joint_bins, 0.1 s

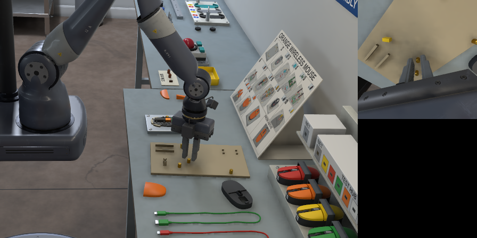R joints 15 45 96 0 39 -74, 469 -107 833, -1 0 -100, 86 -51 -1, 17. Torso joints 503. Base. Camera 176 -1511 1697, 16 87 -46, 99 -14 8

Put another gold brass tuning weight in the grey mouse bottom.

128 129 128 128 128 128 40 128 128 128 128
